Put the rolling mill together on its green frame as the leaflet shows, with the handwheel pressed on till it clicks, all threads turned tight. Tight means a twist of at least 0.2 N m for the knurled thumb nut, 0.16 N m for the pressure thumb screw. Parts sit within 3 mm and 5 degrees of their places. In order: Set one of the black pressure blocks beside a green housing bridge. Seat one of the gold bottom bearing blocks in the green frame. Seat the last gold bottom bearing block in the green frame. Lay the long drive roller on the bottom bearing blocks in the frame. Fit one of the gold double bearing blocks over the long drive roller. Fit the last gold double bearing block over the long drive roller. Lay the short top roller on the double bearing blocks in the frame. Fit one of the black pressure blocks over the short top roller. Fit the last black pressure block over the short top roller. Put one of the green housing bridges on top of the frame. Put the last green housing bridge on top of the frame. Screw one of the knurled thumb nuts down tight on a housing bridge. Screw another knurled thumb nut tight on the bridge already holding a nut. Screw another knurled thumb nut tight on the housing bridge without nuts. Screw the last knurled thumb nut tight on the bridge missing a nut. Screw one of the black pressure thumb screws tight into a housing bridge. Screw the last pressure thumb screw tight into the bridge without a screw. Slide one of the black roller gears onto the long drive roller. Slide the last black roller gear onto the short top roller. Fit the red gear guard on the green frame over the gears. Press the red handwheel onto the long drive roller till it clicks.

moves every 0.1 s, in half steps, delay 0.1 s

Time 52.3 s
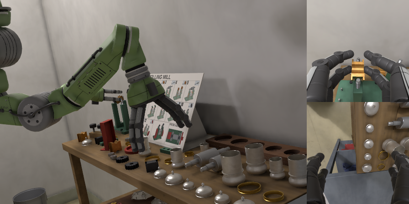C510 R496564492520598495584485552126t518426647i518574647m482574647r482426647e418539512 L446566734582527550552500414011t518515643i518488643m482482646r482518646e359549634

Lt500482489i500524483m500545469r500455469
Lt500489493i500515491m500538477r500462477
Lt500495497i500508497m500530485r500470485
Lt500502500i500499501m500521491r500478491
Lt500508503i500490505m500512496r500488496
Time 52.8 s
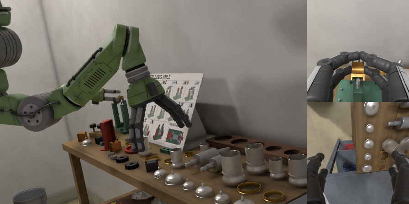C510 R496564492520598495584485552126t518426647i518574647m482574647r482426647e418539512 L446566734582527550552500414000t518508640i518497638m482483646r482518646e359548634

Lt500513505i500482507m500503499r500497499
Lt500510504i500485506
Lt500496499i500504499m500516494r500484494
Lt500478490i500529485m500534482r500466482
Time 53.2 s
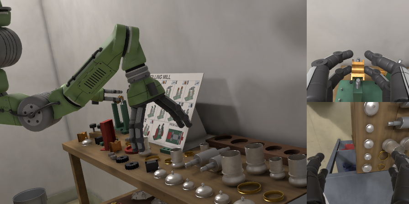C510 R496564492520598495584485552126t518426647i518574647m482574647r482426647e418539512 L446566734582527550552500414022t518520645i518482645m482481646r482519646e359548634

Lt500469482i500542471m500546468r500453468
Lt500478487i500530478
Lt500485491i500521486m500541473r500459474
Lt500491495i500512493m500534481r500466481
